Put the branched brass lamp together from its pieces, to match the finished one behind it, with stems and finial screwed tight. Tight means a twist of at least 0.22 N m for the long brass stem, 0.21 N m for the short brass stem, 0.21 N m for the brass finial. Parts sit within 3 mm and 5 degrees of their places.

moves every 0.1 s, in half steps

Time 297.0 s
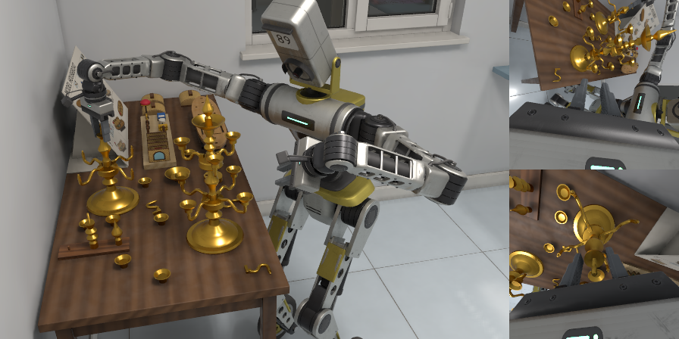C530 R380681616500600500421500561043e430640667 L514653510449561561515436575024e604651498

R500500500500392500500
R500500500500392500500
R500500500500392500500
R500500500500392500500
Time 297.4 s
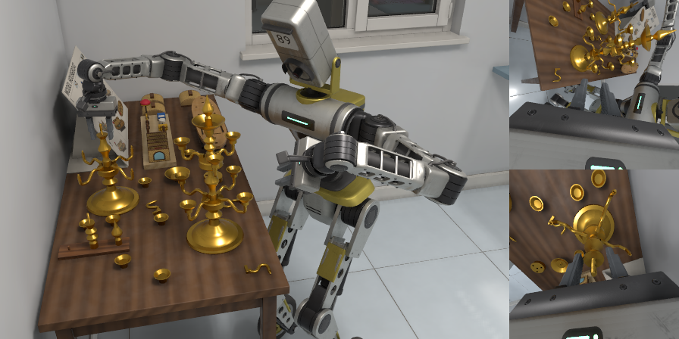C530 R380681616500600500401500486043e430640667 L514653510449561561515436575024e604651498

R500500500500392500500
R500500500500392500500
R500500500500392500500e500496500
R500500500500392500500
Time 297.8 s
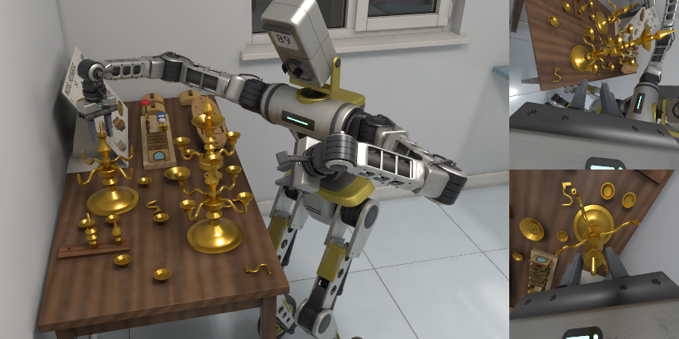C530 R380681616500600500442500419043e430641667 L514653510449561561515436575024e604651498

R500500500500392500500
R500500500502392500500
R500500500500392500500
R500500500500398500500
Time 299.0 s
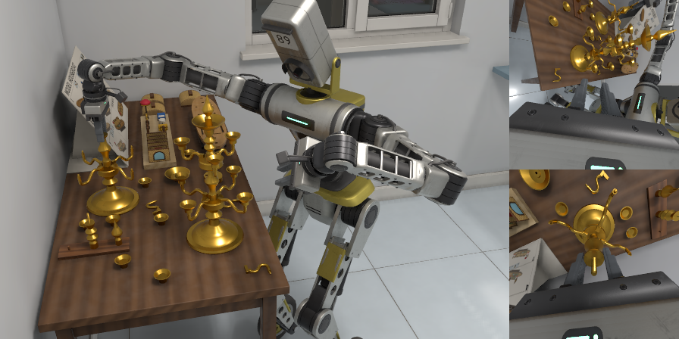C530 R380681616500600500495500400033e430641667 L514653510449561561515436575024e604651498

R500500498500608500500
R500500498500608500500e502492500
R500500498500608500500
R500500498500608500500
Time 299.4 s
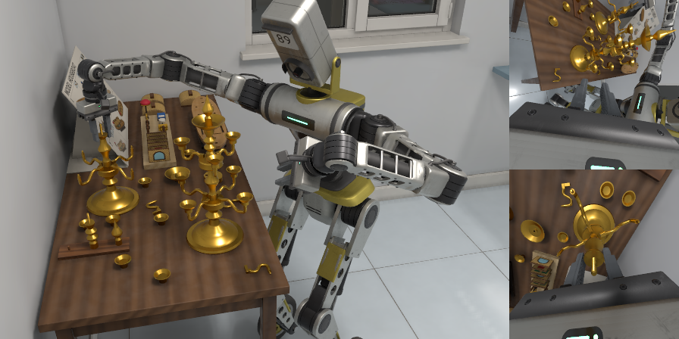C530 R380681617500600500425500434033e430640667 L514653510449561561515436575024e604651498

R500500498500608500500
R500500498500608500500
R500500498500608500500
R500500498500610500500e502494500
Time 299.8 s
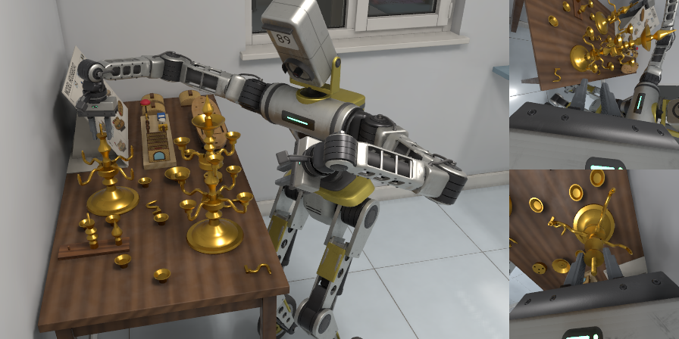C530 R380681617500600500400500509033e430640667 L514653510449561561515436575024e604651498

R500500498498610500500
R498500498498608500500
R498500498500608500500
R498500498500608500500
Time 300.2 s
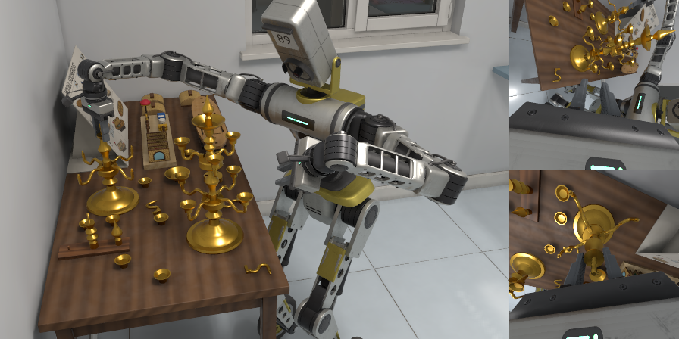C530 R381681617500600500437500578033e430640667 L514653510449561561515436575024e604651498

R498500498500608500500e502492498
R498500498500608500500
R498500498500608500500
R498500498500608500500
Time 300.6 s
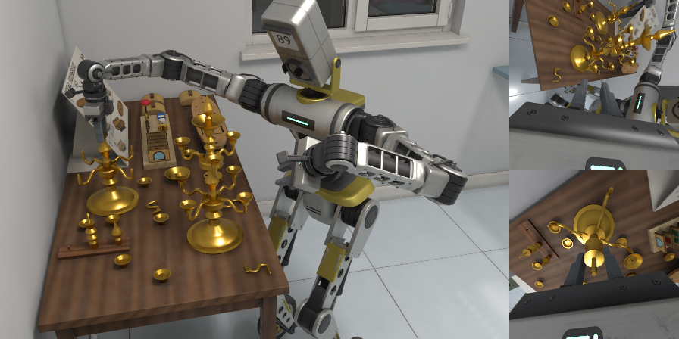C530 R381681616500600500512500599033e430639667 L514653510449561561515436575024e604651498

R498500498500610502500
R498500498500610502500e502494502
R498500498500608500500
R498500498498608500500
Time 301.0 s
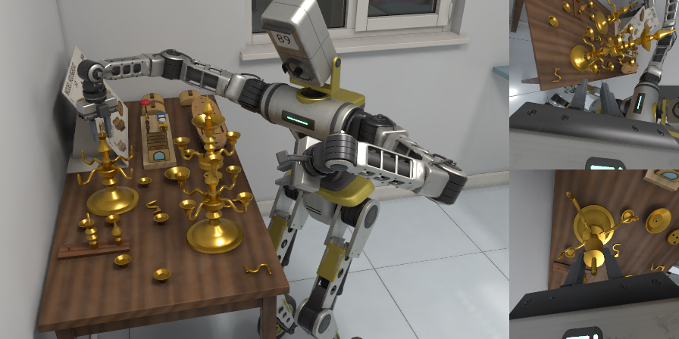C530 R380681616500600500580500560033e430638667 L514653510449561561515436575024e604650498

R498500500500608500500
R498500500500608500500
R498500500500608500500e502494500
R498500500500602500500
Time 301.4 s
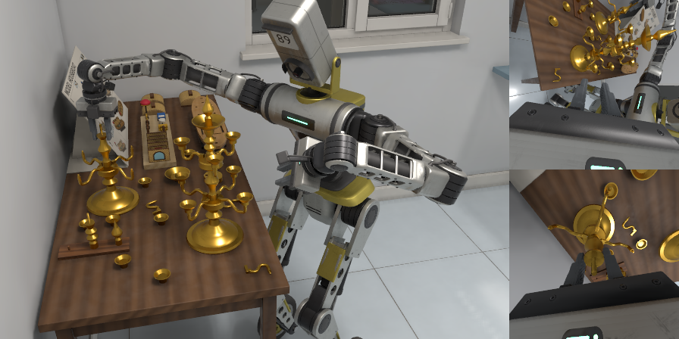C530 R380681616500600500599500484033e430638667 L514653510449561561515436575024e604651498

R500500500500564502500
R500500500500524502500
hold
hold
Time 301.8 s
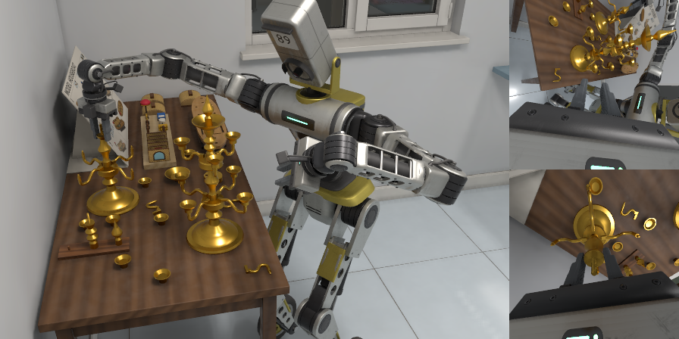C530 R380681616500600500590500457033e431638667 L514653510449561561515436575024e604651498

R500500500500456500510
R500500500500410500500
R498500500500392502500
R498500500500392502500e502498502
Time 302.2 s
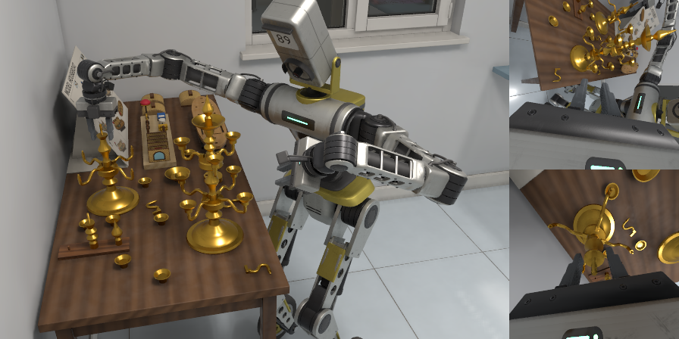C530 R380681616500600500600500507043e430639667 L514653510449561561515436575024e604651498

R500500500500392500500
R500498500500392500500
R500500500500392500500
R500502500500392500500
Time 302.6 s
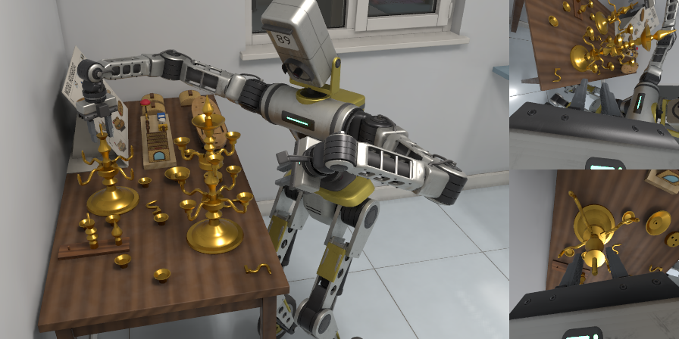C530 R380681616500600500571500570043e430639667 L514653510449561561515436575024e604651498

R500500500500392500500
R500500500500392500500e500494498
R500500500500392500500
R500500500500392500500
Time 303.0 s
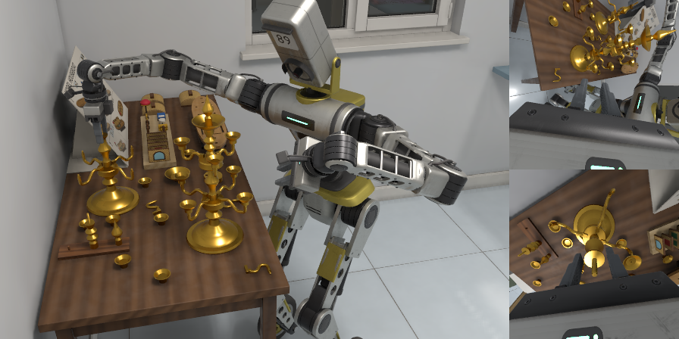C530 R380681616500600500489500599043e430639667 L514653510449561561515436575024e604651498

R500500500500392500500
R500500500500392500500
R500500500500392500500
R500500500500392500500
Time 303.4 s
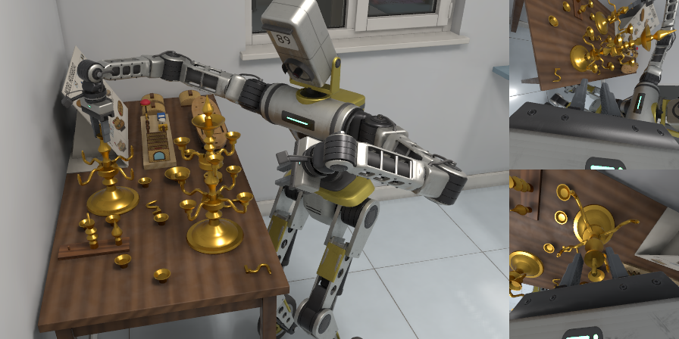C530 R380681616500600500428500569043e430640667 L514653510449561561515436575024e604651498

R500500500500392500500e502498502
R500500500500392500500
R500498500500392500500
R500500500500392500500
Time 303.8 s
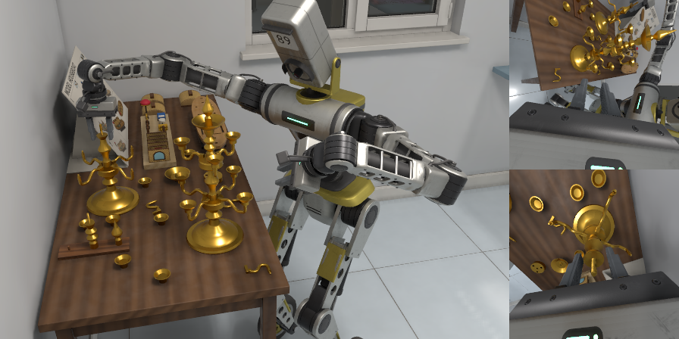C530 R380681616500600500401500486043e430640667 L514653510449561561515436575024e604651498

R500502500500392500500
R500500500500392500500e500498500
R500500500500392500500
R500500500500392500500
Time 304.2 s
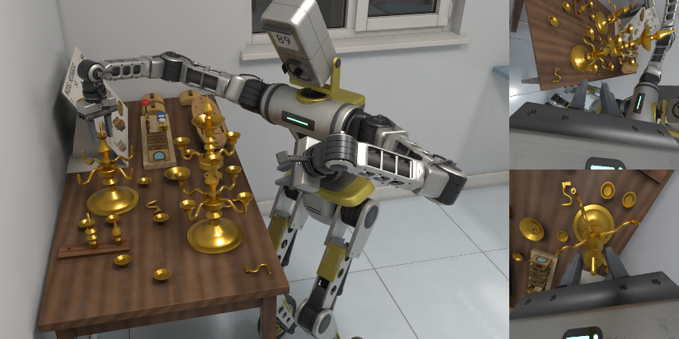C530 R380681616500600500433500425043e430640667 L514653510449561561515436575024e604651498

R500500500500392500500
R500500500500392500500
R500500500500392500500e498496496
R500500500502400500500
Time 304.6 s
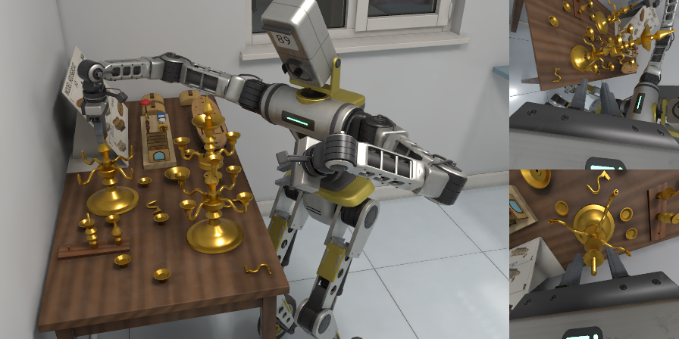C530 R380681616500600500517500402043e430641667 L514653510449561561515436575024e604651498

R500498500500436500500
R500500500500476500500
hold
hold
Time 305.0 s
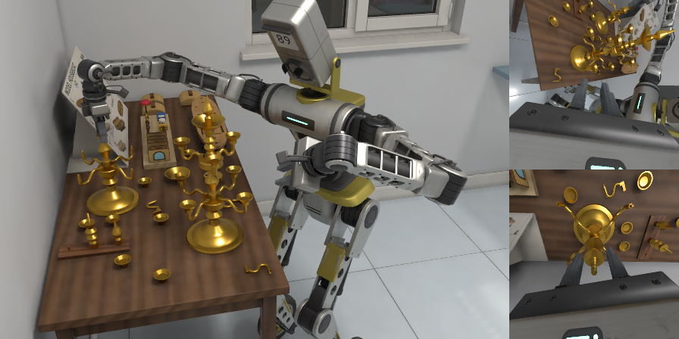C530 R380681616500600500545500411043e430641667 L514653510449561561515436575024e604651498

R500500500500546500460
R500500500500590500460
R500502500500606500490
R500502500500608500490e502494502
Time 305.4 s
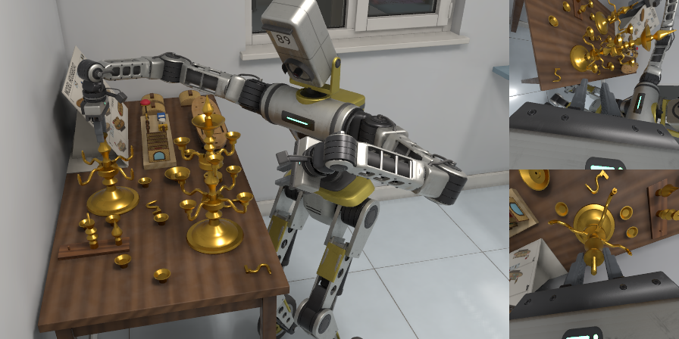C530 R380681616500600500494500400033e430641667 L514653510449561561515436575024e604651498

R500502498500608500490
R500502498500608500500
R500502498500608500500
R500502498500608500500
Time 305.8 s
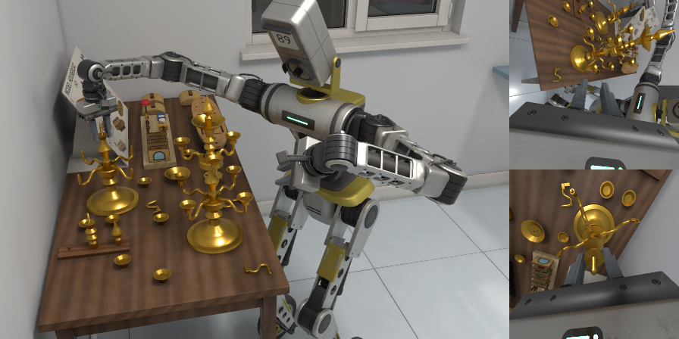C530 R380681617500600500424500435033e430641667 L514653510449561561515436575024e604651498

R500502498500608500500e502494500
R500502498500608500500
R500502498500608500500
R500502496500608500500
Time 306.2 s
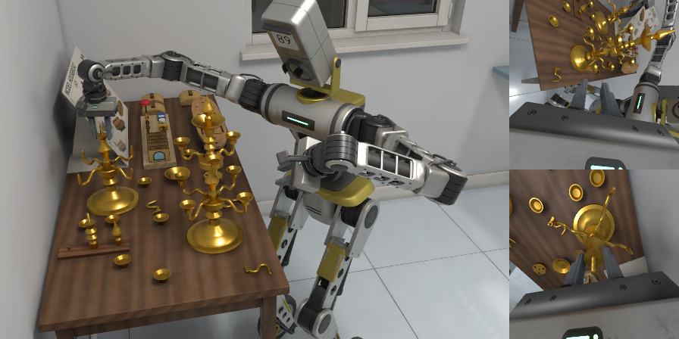C530 R380681617500600500400500509033e430640667 L514653510449561561515436575024e604651498

R500502496500610500500
R498502496500608500500
R498502498500608500500e502494500
R498502498500608500500
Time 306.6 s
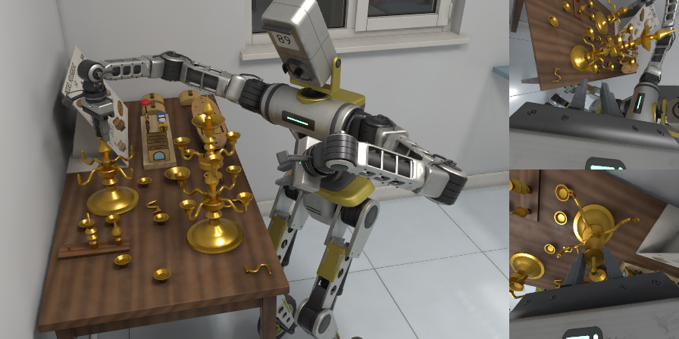C530 R381681617500600500437500578033e430640667 L514653510449561561515436575024e604651498

R498502498500608500500
R498502498500608502500
R498502498500608502500
R498502498500610500500e502492500
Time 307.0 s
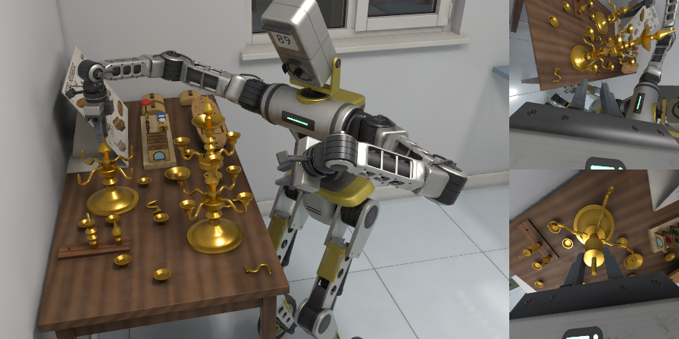C530 R381681616500600500512500599033e430640667 L514653510449561561515436575024e604651498

R498502498500610500500
R498502498500608500500
R498502500500608500500
R498502500500608500500
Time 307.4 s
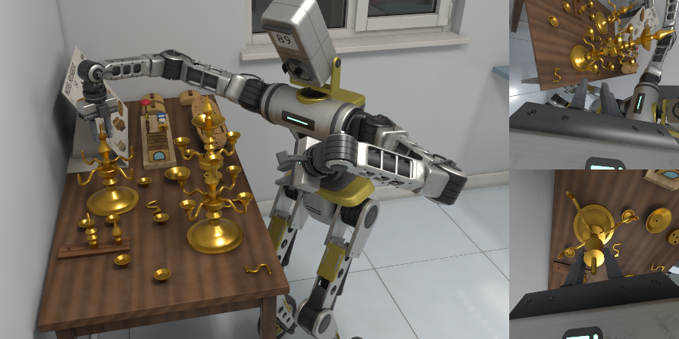C530 R381681616500600500574500568033e430639667 L514653510449561561515436575024e604651498

R498502500500608500500
R498502500500608500500e502492500
R498502500500608500500
R498502500500602500500
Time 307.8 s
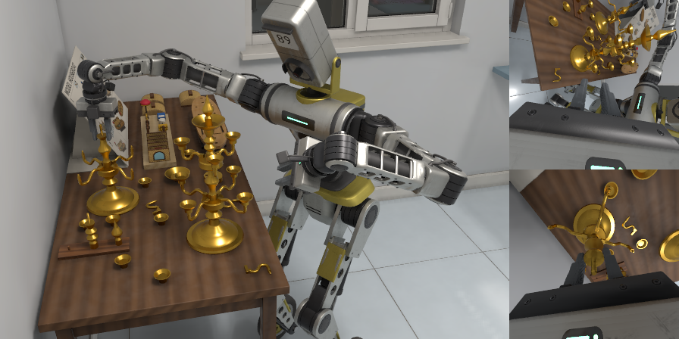C530 R380681616500600500600500494033e431638667 L514653510449561561515436575024e604651498

R500502500500564500500
R500502500500524500500
hold
hold
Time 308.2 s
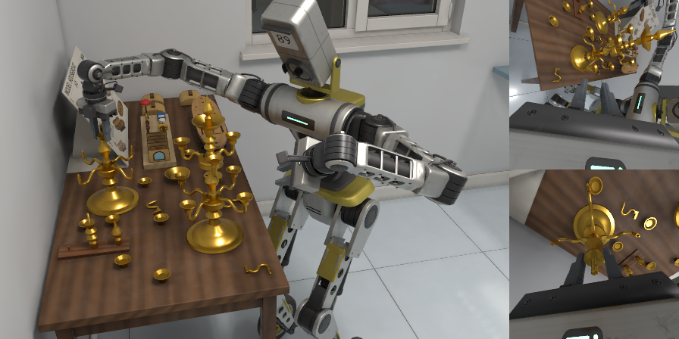C530 R380681616500600500590500457033e431638667 L514653510449561561515436575024e604651498

R500502500500456500510
R500502500500410500500
R500500500500392500500
R500498500500392500500e500498498
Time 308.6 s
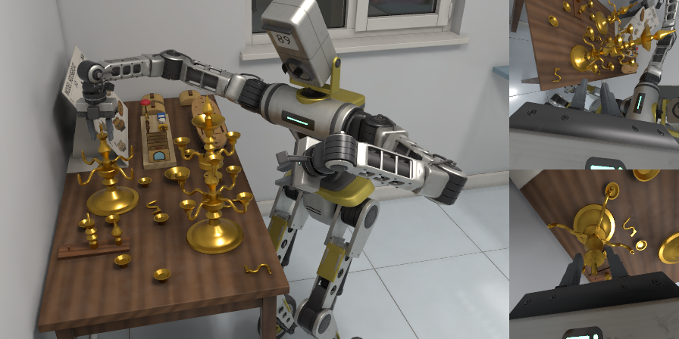C530 R380682616500600500600500507043e430639667 L514653510449561561515436575024e604651498

R500498500500392500500
R500498500500392502500
R500502500500392500500
R500500500500392500500
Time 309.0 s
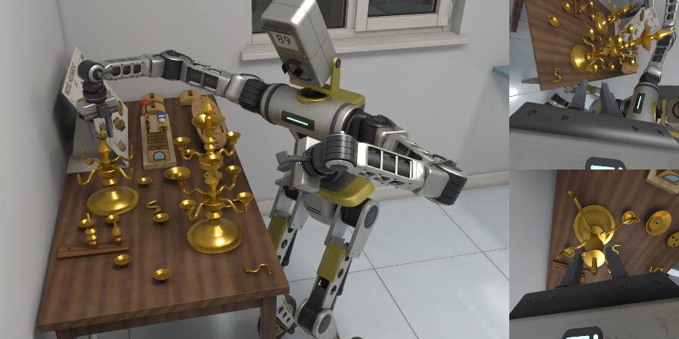C530 R380681616500600500564500577043e430639667 L514653510449561561515436575024e604651498

R500500500500392500500e500498500
R500500500500392500500
R500500500500394500500
R500502500500394500500
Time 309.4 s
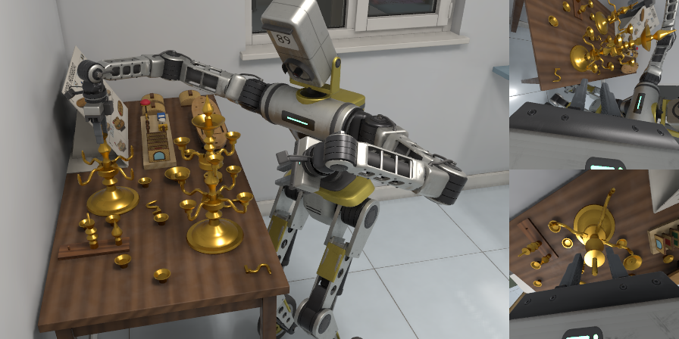C530 R380681616500600500490500600043e430639667 L514653510449561561515436575024e604651498

R500500500500392500500
R500500500500392500500e500498500
R500500500500392500500
R500500500500392500500
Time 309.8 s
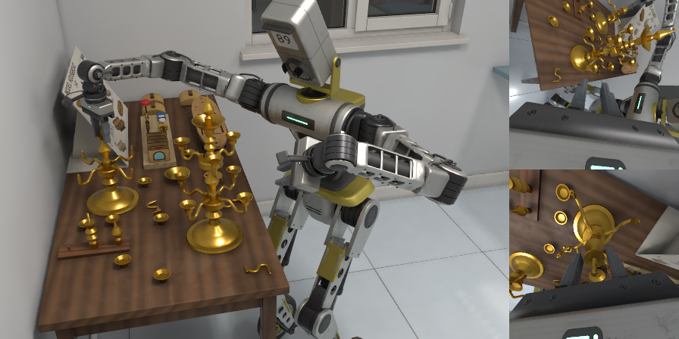C530 R380682616500600500422500562043e430640667 L514653510449561561515436575024e604650498

R500500500500392500500
R500500500500392500500
R500500500500392500500e502498502
R500500500500392500500
